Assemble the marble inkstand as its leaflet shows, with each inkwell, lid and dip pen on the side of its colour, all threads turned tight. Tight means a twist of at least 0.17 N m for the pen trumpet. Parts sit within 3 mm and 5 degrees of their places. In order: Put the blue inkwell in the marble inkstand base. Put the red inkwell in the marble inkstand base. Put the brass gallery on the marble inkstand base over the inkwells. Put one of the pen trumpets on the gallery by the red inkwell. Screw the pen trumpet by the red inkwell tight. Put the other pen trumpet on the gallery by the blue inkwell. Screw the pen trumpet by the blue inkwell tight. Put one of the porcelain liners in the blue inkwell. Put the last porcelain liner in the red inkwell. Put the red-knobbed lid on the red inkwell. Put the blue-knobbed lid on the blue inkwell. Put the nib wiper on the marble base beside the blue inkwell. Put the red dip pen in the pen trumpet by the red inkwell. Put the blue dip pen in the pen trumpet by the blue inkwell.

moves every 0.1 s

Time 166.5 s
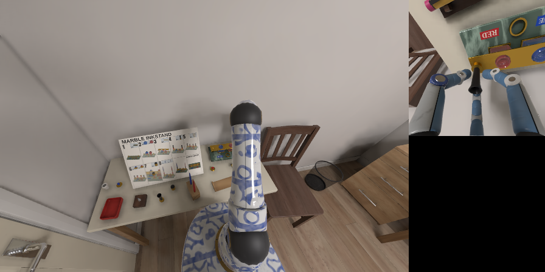C544 R562669407506597522412494547025t500479647i517510646m482510647e534563330

R500500499502468491500
R500500500501488497500
R500499500
hold
hold
hold
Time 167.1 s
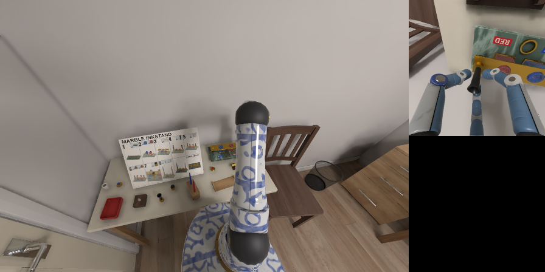C544 R562669407506597525402501520025t500480647i517510646m482510647e537561329

Rt500505500i497498501m504498500
hold
R500500500t500505500i496498500m505498500
Rt500505500i495497500m505497500
Rt500501500i495497500m505497500
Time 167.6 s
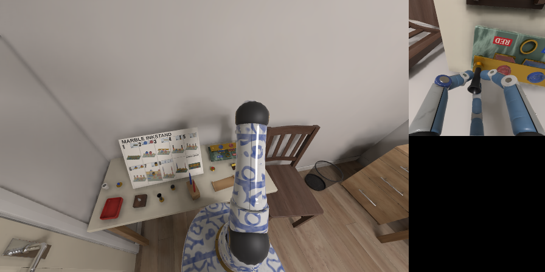C544 R562669407506597525402501521014t500485647i513508647m487507647e537561329

Rt500499500m505497500
Rt500502499i498499499m502499499
Rt500507497i495497496m505497496
Rt500511496i491495494m509495494
Rt500511495i489493493m511494493
R500499500501512503500i490493494
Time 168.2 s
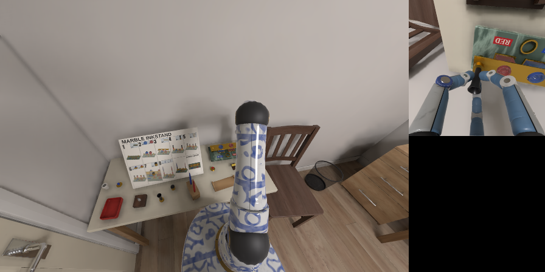C544 R562669407506597525403500522010t500486647i511507646m489507646e537561329

R499499500502533509500e486503503
R499499500503548513500t500509496
R499499499504553514500m509492495
R499499499504555514500i489496495
R499499500504556514500m508490495
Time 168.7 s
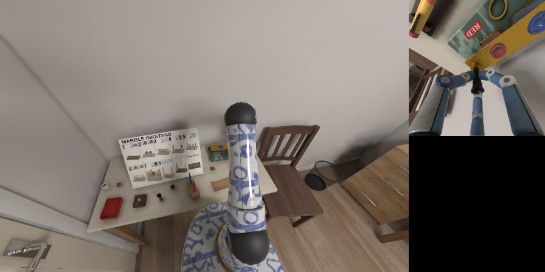C544 R562669407507597525459480589011t500487646i512506646m490508647e529563331

R499500500504555514500
R499500500505555515500i489496494m509489493
R498499500505554515500e483507503
R498499500504554514500
R498500500504554514500
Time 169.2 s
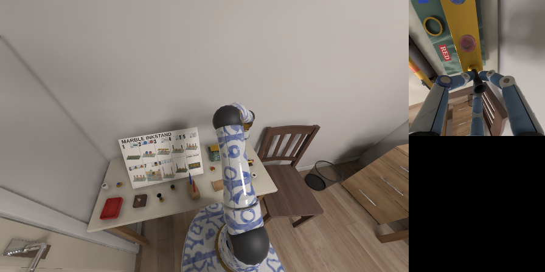C544 R562669407507597524549476584010t500487646i511507647m489508647e520567333

R498500500505555514500
R498500500505554514500
R498499500504555515500
R498500500504554515500i489494493m508489494
R498500500505555514500e485511503
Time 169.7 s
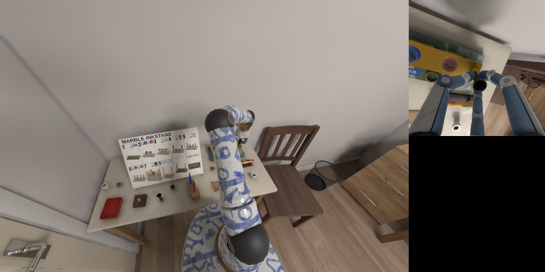C544 R562669407506597524599496489010t500487646i512506647m491508646e514571335

R498499500505555514500
R497499500504554514500i487495493m506488495
R498500501504554514500
R498500501505555514500
R498500501505554514500e489510502
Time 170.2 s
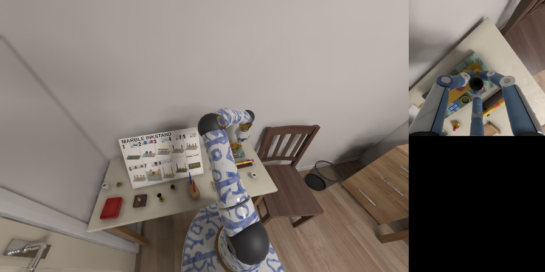C544 R562669407507597525542520411010t500487647i511508647m490506645e508576336

R498500501505555515500
R498500501504554515500
R498500500504555514500m506490496e490511502
R498500501504543511500
R498500501502522506500
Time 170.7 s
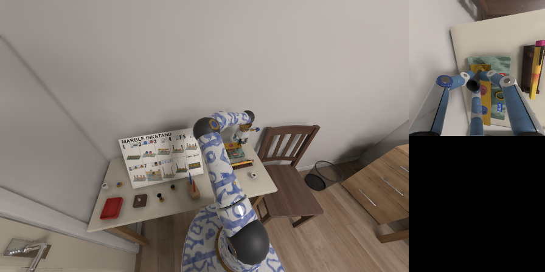C544 R562669407507597525458525413010t500486647i511507646m490504646e504582337

Ri489494494m506493496
hold
hold
R498500501499475494500t500505497i495497497m503497498
R498499501497452487500t500501500i499500500m500499500
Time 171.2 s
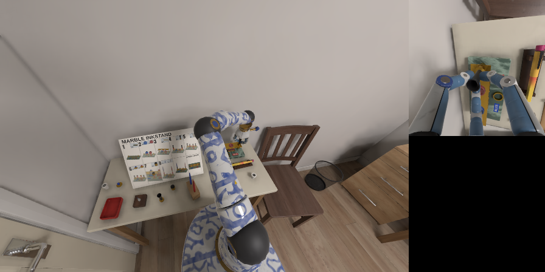C544 R562669407506597525475526407011t500485647i511508646m489504646e504581337

R498499501496442485500t500499500i501500500m499501500e506490497
R499500501496441485500t500498500i501499500m498501500
R500501500496441485500t500497500i501498499m498502500
R500500500496440484500t500496500i501498499m497502500e509491498
R500500500496440484500t500496500i504499499m495504500
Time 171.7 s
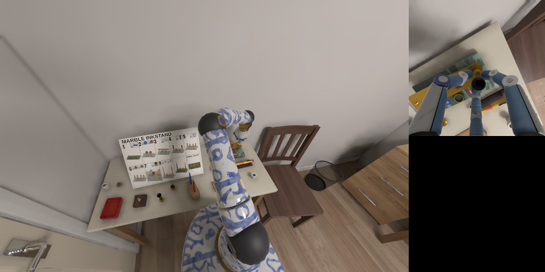C544 R562669407507597525576511436018t500482647i514510647m486506646e509575336

R500500500495442485500i505500499
R501499500495442485500t500499499m497503500
R501499500496441485500i501500500e512490497
R500500499496442485500m500501501
R500500500496442485500i499500501
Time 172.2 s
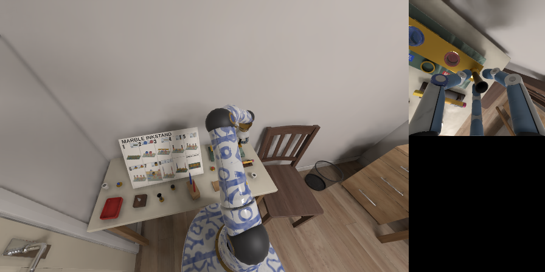C544 R562669407506597525596487526024t500480646i518510646m483509646e515570334

R501500500495442485500
R501499500495442485500
R500499500496442485500
R500500500496443485500
R500500500496443485500e513493497
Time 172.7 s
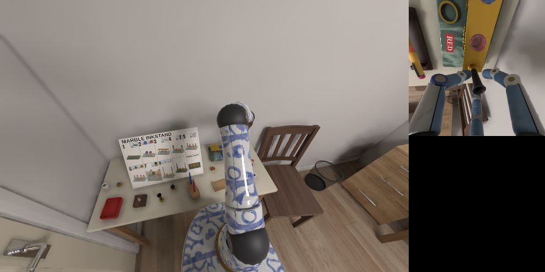C544 R562669407506597525506474596024t500480646i518510647m483509647e524565332

R500500500495442485500
R500499499495442484500
R501499500496442484500
R501500500496442485500m500501500
R500500500496446486500
